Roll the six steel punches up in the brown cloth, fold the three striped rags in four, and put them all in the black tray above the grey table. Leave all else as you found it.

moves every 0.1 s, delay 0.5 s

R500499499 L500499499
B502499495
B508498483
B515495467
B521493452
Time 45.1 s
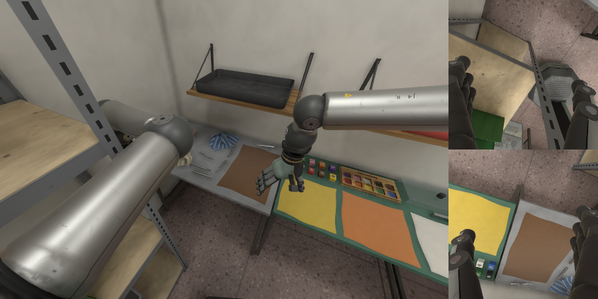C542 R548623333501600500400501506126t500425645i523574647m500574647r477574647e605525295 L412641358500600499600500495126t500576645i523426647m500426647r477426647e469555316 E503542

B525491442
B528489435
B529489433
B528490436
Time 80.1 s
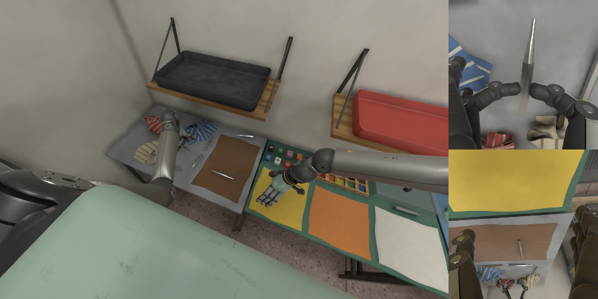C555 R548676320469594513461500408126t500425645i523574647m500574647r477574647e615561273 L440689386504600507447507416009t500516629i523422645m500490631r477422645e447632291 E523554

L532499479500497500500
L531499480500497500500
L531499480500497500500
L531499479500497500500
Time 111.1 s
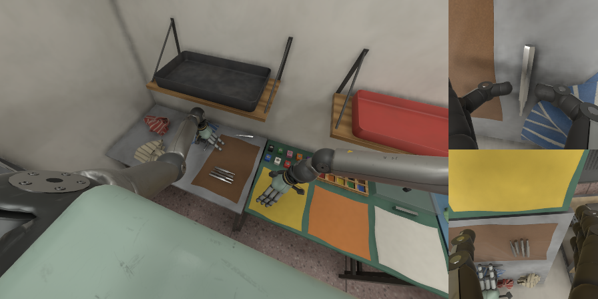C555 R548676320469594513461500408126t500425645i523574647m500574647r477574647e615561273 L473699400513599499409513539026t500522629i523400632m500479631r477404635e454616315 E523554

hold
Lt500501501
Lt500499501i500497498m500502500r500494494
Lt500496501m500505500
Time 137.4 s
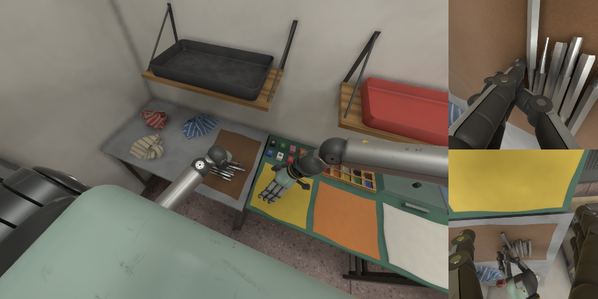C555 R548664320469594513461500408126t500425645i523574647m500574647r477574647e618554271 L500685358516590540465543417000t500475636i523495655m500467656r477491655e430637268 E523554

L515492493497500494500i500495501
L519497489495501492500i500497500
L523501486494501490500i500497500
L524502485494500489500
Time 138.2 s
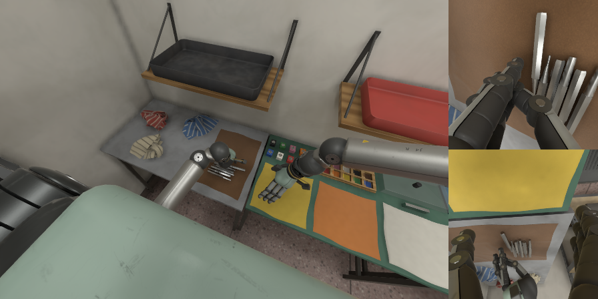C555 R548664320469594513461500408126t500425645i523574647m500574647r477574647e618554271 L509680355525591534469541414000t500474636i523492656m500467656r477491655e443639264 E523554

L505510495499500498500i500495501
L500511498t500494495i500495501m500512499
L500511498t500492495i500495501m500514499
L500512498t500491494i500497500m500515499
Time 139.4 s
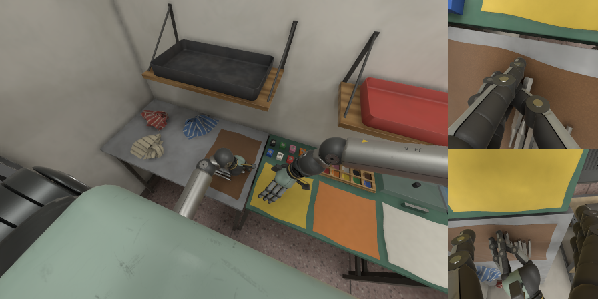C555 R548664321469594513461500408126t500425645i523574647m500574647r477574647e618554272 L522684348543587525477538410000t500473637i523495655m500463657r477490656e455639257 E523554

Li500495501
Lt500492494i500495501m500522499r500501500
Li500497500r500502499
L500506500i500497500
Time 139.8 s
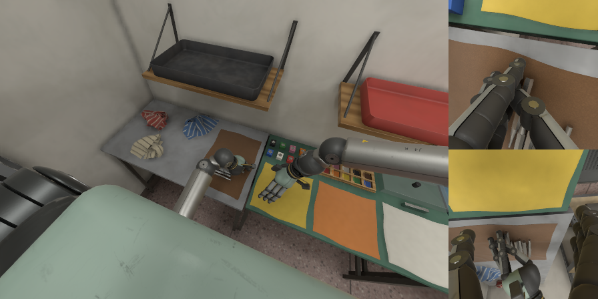C555 R548664321469594513461500408126t500425645i523574647m500574647r477574647e618554272 L522684348543587526477538410000t500473638i523494655m500462657r477490656e455639258 E523554

L501500500r500501500
L502493500r500503499
L503487499i500495501e515497502
L505486495r500501499e508498503
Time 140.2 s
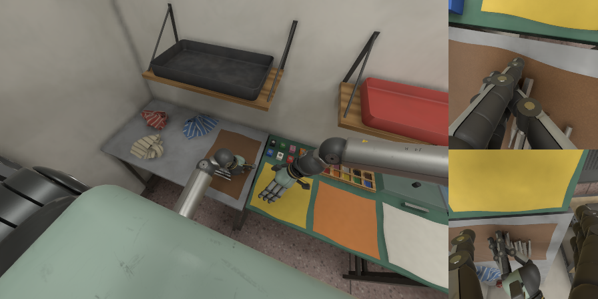C555 R548664321469594513461500408126t500425645i523574647m500574647r477574647e618554272 L522684348543587526477538410000t500472638i523492656m500461657r477490656e455639258 E523554

L508490491r500499500
L511495487i500495501r500498501
L514498486t500493495i500495501m500522499
L512502488i500495501m500521498
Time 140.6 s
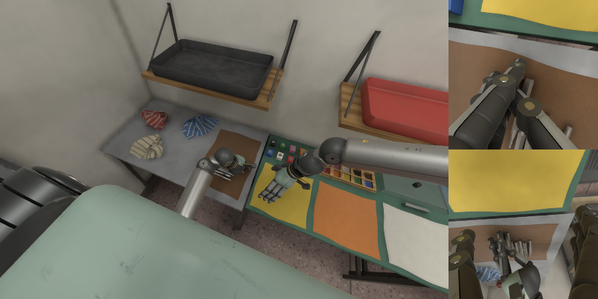C555 R548664320469594513461500408126t500425645i523574647m500574647r477574647e618554271 L523682346543587523477536410000t500472638i523495655m500461657r477492655e459638256 E523554

L508505491t500494495i500497500
L504507494t500495496i500497500m500520498
L501509497t500496496
L499507499t500495495m500520499
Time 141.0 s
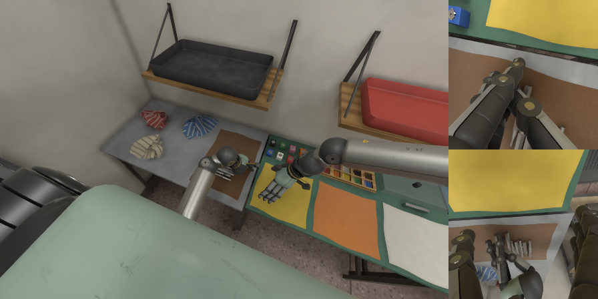C555 R548663320469594513461500408126t500425645i523574647m500574647r477574647e618554271 L527678343543587523477535409000t500472638i523493655m500461657r477491655e458638255 E523554

Lt500495495i500495501m500519499
Lt500495495m500519499
Lt500495494m500518500
Lt500495493i500495501
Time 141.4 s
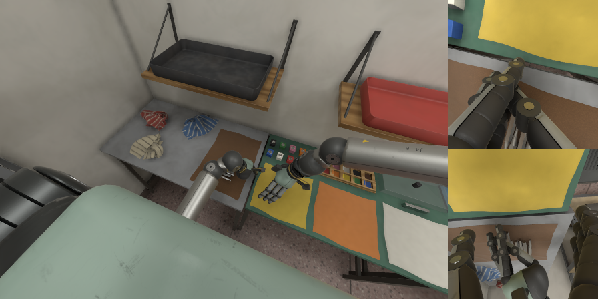C555 R548663320469594513461500408126t500425645i523574647m500574647r477574647e618554271 L531681339543587523477535409000t500472638i523494655m500463657r477491656e453639256 E523554

L498500499t500494493i500495501m500516500
L495500500t500493492i500495501m500515499
L493500501t500493494i500497501
L493499502t500494494i500497500m500514499
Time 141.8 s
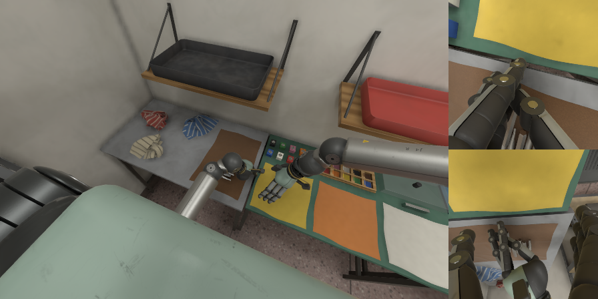C555 R548664320469594513461500408126t500425645i523574647m500574647r477574647e618554271 L530682339543587523477535409000t500473638i523494655m500464657r477491656e453639256 E523554

L492499502i500496501m500513498
L492499503i500498500m500513498
L492499503t500494495i500500499m500513498
L492499504t500495495i500502499m500514498
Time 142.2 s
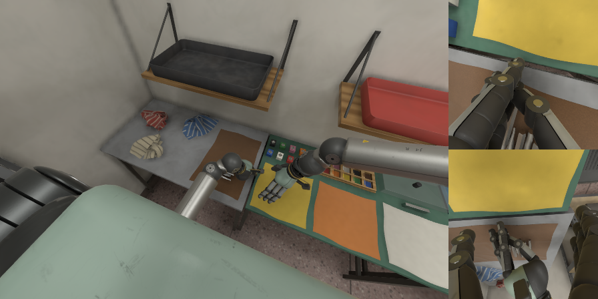C555 R548664320469594513461500408126t500425645i523574647m500574647r477574647e618554271 L529683340543587523477535409000t500475637i523492656m500465657r477491656e453639256 E523554

L492500504m500512499
L492500503
L492499503t500495495m500511500
L492499503t500495494
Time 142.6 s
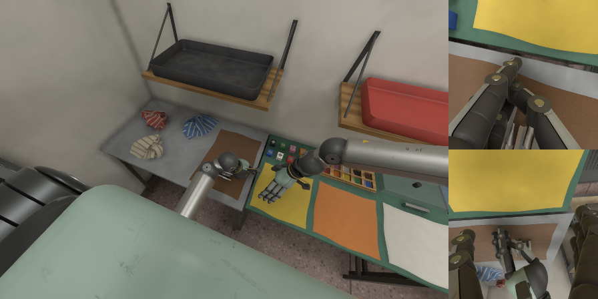C555 R548664320469594513461500408126t500425645i523574647m500574647r477574647e618554271 L526683341543587523477535409000t500475637i523489656m500466656r477491656e454638255 E523554

L493499503
L492499503m500511500r500499500
L492499504m500511499
L492499503t500494495
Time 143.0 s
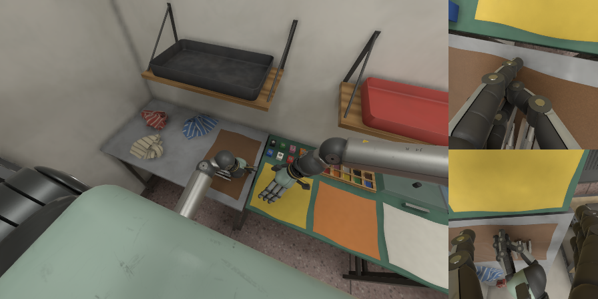C555 R548664320469594513461500408126t500425645i523574647m500574647r477574647e618554271 L523683343543587523477535409000t500475636i523491655m500467656r477491656e456638254 E523554

L494500502r500500499
Lt500493495r500501500
Lt500492494
Lr500501500
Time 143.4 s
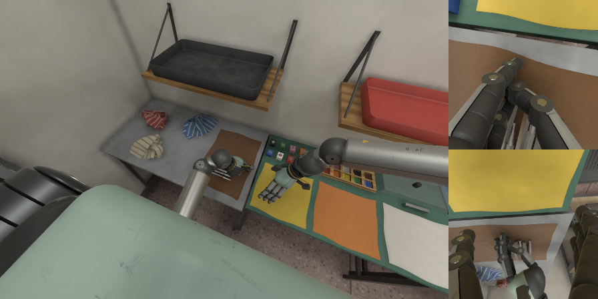C555 R548664320469594513461500408126t500425645i523574647m500574647r477574647e618554271 L519683344543587523477535409000t500476636i523491655m500467656r477491656e458638254 E523554

Lr500501500
Lt500495495m500511499
Lt500493494
Lt500495496
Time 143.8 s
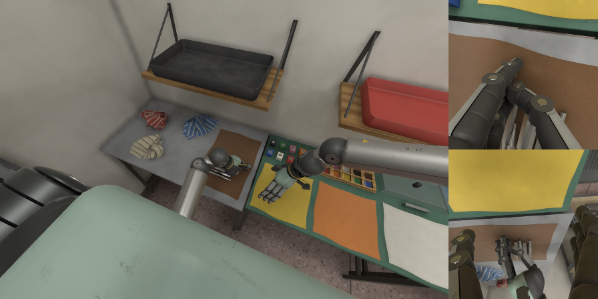C555 R548664320469594513461500408126t500425645i523574647m500574647r477574647e618554271 L518683345543587523477536409000t500476636i523491655m500467656r477490655e458638254 E523554

Lr500499500e491501509
L499499500e479502517
Lm500511499r500500499e474502522
Lr500500499e473500524
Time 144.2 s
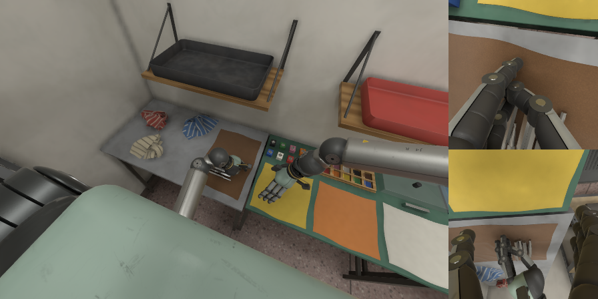C555 R548664320469594513461500408126t500425645i523574647m500574647r477574647e618554271 L518683345543587523477535409000t500475636i523491655m500467656r477491656e458638255 E523554

Lt500495495r500501500e472499525
Lr500502500e471497526
Lm500511500r500499501e471494527
L500499500t500495495r500499500e471492528
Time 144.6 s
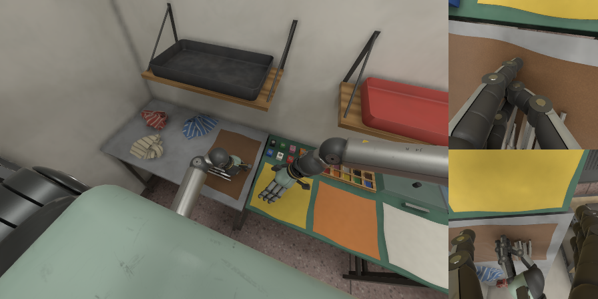C555 R548664320469594513461500408126t500425645i523574647m500574647r477574647e618554271 L518683345543587523477536409000t500475636i523491655m500467656r477491656e450639260 E523554

Lr500499500e472490530
L499499500m500511500e473488530
Le475486530
Lt500494495e477484531
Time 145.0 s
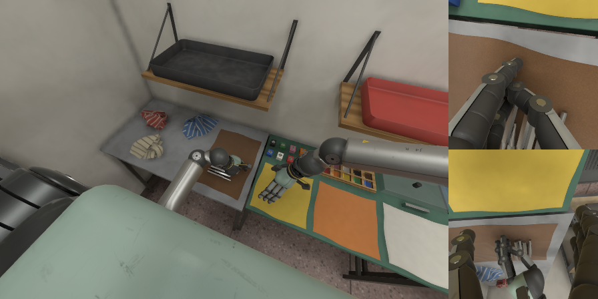C555 R548664320469594513461500408126t500425645i523574647m500574647r477574647e618554271 L518683345543587523477535409000t500475636i523491655m500467656r477492655e437637271 E523554

Lt500493494m500511499e480482530
Le482481530
Lt500492493m500512498e484480530
L500499500t500494495m500512498e487479529
